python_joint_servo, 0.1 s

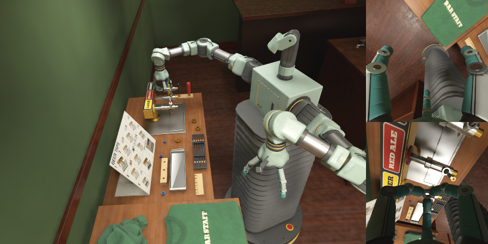R joints 108 74 -110 73 -118 106 -6, 448 -601 274, 1 1 -100, -87 50 -1, 16, tips 0 -16 132, 14 7 131, -14 8 131. L joints 130 71 -97 120 -116 141 -33, 334 358 451, 0 0 -100, 84 -54 0, 142, tips 0 82 147, 71 -41 147, -71 -41 147. Torso joints 423. Base. Camera 758 808 1204, -22 -73 -65, -93 35 -8
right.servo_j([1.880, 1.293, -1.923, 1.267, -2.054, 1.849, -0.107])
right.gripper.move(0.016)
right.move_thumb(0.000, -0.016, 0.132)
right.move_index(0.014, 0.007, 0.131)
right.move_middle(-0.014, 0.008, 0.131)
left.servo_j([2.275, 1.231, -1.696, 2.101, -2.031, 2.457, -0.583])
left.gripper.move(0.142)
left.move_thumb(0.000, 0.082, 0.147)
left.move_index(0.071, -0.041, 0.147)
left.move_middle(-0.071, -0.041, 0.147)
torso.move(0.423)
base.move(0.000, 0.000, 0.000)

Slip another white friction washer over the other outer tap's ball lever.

right.servo_j([1.943, 1.373, -1.950, 1.154, -2.113, 1.917, -0.329])
right.gripper.move(0.001)
right.move_thumb(0.000, -0.012, 0.130)
right.move_index(0.008, 0.004, 0.127)
right.move_middle(-0.008, 0.006, 0.127)
